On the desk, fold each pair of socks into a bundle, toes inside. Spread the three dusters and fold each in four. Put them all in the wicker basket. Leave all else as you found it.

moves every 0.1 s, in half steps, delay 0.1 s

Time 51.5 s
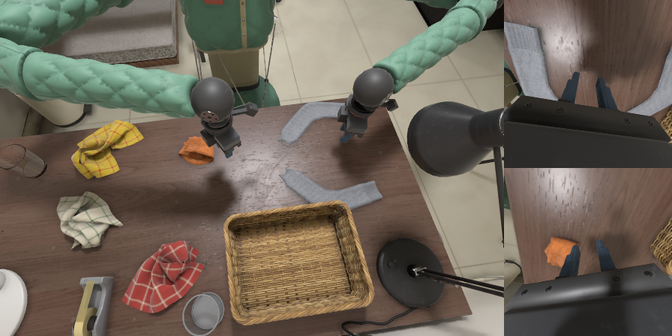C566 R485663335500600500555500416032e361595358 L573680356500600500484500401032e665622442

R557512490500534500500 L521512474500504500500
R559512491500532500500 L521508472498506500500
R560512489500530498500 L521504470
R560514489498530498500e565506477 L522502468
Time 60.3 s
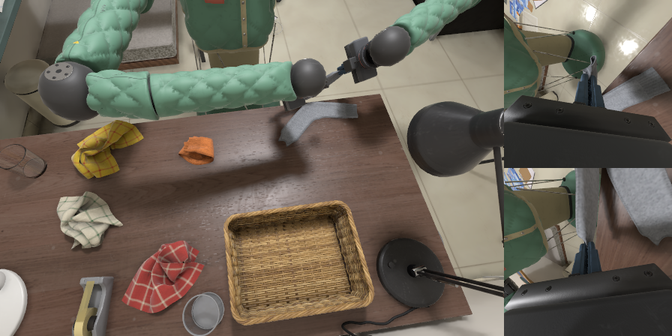C566 R520665385478585548534553423003e407608344 L572665409478585548535553423003e673620472

R496496502
hold
hold
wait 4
R500506500 L500504498502500500500
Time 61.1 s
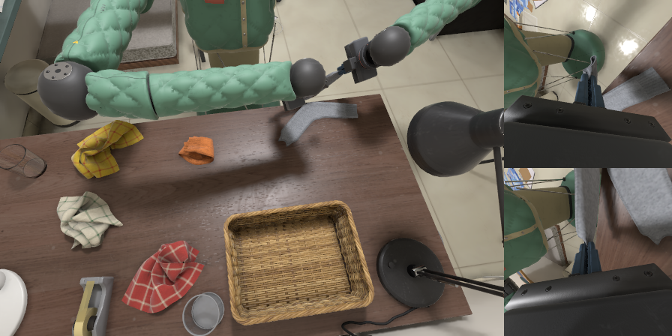C566 R520665385478585548534553422003e407608344 L572665409478585548535553423003e673620472

R500512496504500500500 L501512494504500500500
R503516490 L503516490504500500500
R506516487504500500500 L504516486504500502500
R508512481 L506512483
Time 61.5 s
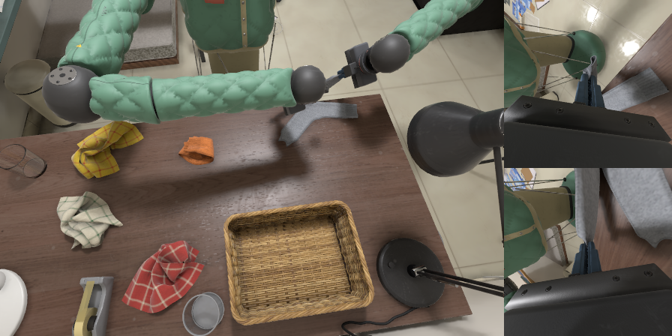C566 R521668383478583550534555424003e408611344 L573668407477583551534555424003e672621470

R509510475502500500500 L511510477
R511506471 L513506471
R514506469 L514504469
R513506471 L512506469
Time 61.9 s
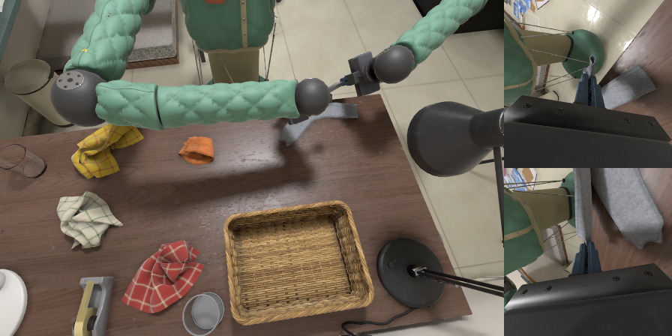C566 R524671377477583551534556424003e410613344 L576670401477583551534556424003e672622468

R511508473 L511508471
R509512473498500500500 L511512475498500498500
R509516477496498500500 L509516477
R508520479496500498500e516506500 L508520479496500498500
